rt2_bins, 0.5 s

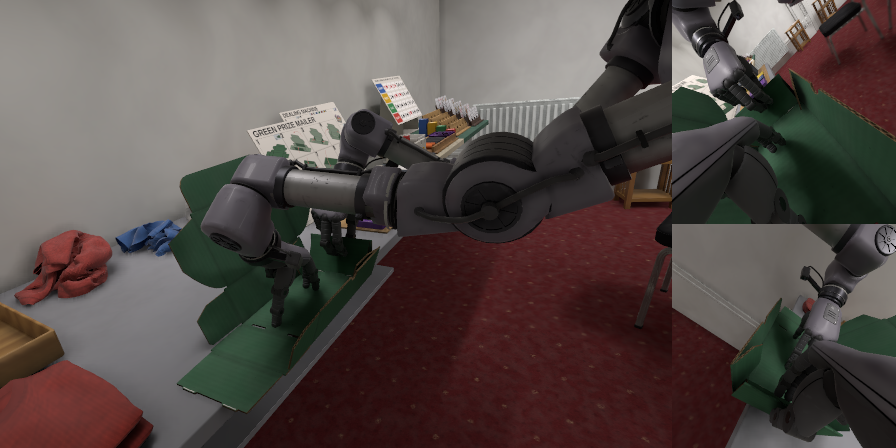R 573 -139 830, 1 -2 -100, 38 92 -2, 14, tips 14 30 124, 21 56 123, 5 61 123, -12 43 56, -28 40 51. L 636 2 795, 11 -4 -99, 21 98 -2, 96, tips 15 10 123, 26 -106 124, 5 -106 125, -11 -40 66, -27 -38 59. Base. Camera 394 534 1150, 25 -90 -36, -97 -23 -11

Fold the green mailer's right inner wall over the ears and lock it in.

0 128 128 128 128 128 128 139 128 116 129 129 144 130 128 143 130 128 125 134 129 126 133 128 128 128 128 128 128 0 128 128 128 128 128 128 128 128 128 128 128 128 128 128 128 128 128 128
